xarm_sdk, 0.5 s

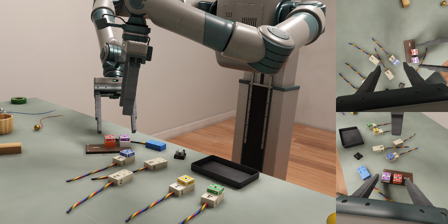R 691 7 55, 31 56 -77, 88 -48 0, 90. L 751 135 160, 9 -5 -99, -49 -87 0, 76. Camera 1268 854 376, -66 -71 -25, -74 67 5
right.set_servo_cartesian([691.0, 7.0, 55.2, -179.9, -39.8, 61.2])
right.set_gripper_position(600)
left.set_servo_cartesian([751.0, 134.7, 159.6, -179.9, -5.9, -29.7])
left.set_gripper_position(507)

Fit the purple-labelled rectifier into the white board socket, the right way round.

right.set_servo_cartesian([702.0, 25.7, 28.5, -179.9, -40.1, 61.2])
left.set_servo_cartesian([751.2, 134.8, 159.4, -179.9, -5.8, -29.6])
